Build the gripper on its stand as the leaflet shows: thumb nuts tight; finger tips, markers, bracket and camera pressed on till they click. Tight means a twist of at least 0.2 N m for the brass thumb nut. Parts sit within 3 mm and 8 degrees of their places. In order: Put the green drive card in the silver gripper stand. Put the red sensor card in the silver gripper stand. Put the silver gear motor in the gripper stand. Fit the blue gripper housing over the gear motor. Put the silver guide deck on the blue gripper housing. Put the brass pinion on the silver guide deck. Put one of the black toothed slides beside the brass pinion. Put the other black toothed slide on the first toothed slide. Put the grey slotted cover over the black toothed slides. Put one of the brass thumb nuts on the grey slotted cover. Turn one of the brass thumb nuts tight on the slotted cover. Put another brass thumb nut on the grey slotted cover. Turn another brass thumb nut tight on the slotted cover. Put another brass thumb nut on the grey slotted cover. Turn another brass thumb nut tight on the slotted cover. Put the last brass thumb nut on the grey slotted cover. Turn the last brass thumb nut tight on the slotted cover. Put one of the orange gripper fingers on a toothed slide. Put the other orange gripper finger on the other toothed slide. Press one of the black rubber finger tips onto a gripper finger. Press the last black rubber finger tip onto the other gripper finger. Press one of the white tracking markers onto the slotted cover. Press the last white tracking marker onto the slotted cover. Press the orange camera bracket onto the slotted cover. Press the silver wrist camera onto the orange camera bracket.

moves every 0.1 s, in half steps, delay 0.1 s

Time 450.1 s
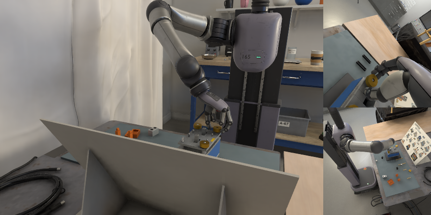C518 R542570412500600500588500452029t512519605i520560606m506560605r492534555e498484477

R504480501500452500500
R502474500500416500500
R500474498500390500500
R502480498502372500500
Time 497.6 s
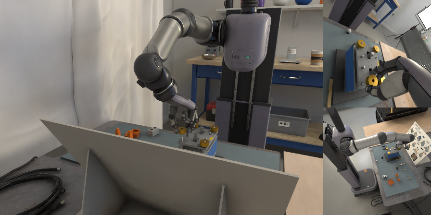C518 R515564397500600500595500532018t513524604i521555605m506554605r491537547e517493450

R502506502
R501512504
R501516504
R502518502
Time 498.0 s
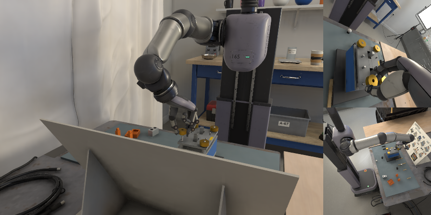C518 R515566397500600500595500532018t513524604i521555605m506554605r491537547e517494450

R502516500
R502516500
hold
R502504502
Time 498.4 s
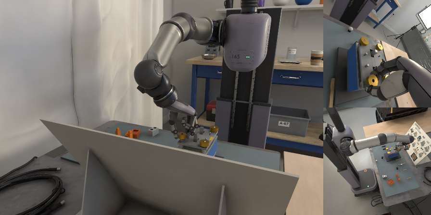C518 R515569397500600500595500532018t513524604i521555605m506554605r491537547e517497450

hold
hold
hold
R502496502500522500500t504517495m499492497
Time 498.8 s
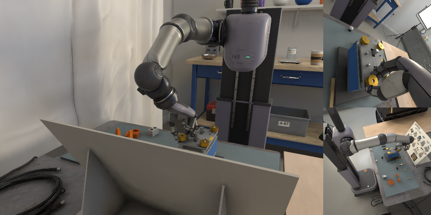C518 R515570397500600500595500532018t512524604i521555605m506554605r491537547e517497450

R502496502500548500500e480450516
R502496502500582500500
R501496504500608500500
R501496504500626500500
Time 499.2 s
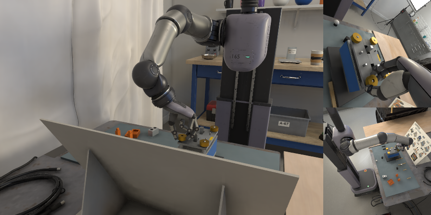C518 R515570397500600500600500500017t513524604i521555605m505554605r491537547e514490452

R501496504500632500500e475408552
R504496503500634500500
R504496503500634500500
R504496503500634500500
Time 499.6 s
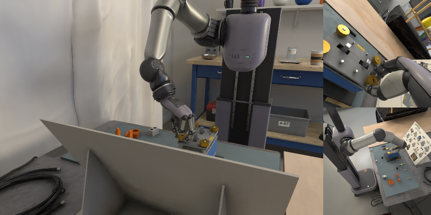C518 R515570397500600500571500429017t513524605i521555605m505553605r491537547e509475461

R504498503500634500500
R505498505502634500500
R505496505502634500500
R505496503502632500500
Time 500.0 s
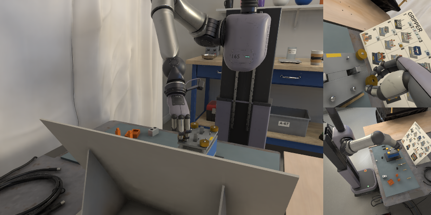C518 R515570397500600500498500400017t513524605i521554605m505553605r491537547e502471470

R506496501500632502500e518530463
R506496501500634502500
R504496501498634502500
R504496499500634502500
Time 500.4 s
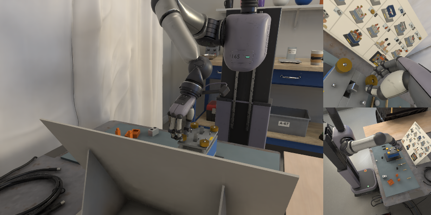C518 R515570398501600501426501432017t513524605i521555605m505553605r491537547e503477466

R504496499500634502500
R504496499500634502500
R504496499500634502500t502518494m500495497
R502496498500632500500
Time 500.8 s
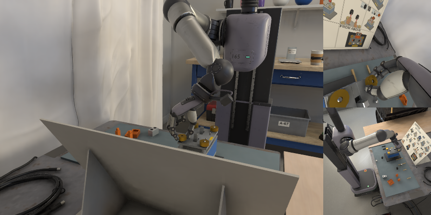C518 R515570397500600500400500507017t513524605i521554605m505553605r491537547e513483455

R502496498500630500500
R502496500500610500500
R502496500500586500500t504513496i499493498m500495498
R502496500500552500500t502504499i499498499m500498499
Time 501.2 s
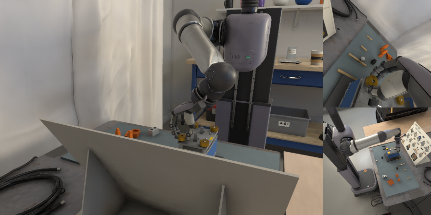C518 R515570397500600500430500571017t511524605i521554605m505554605r491537547e521494448

Rt500499500i500501500m500501500
R502496502500508502500t500498500i500502500m500502500
Rt500497500i500503500m500503500
Rt501496500i500504500m500504500
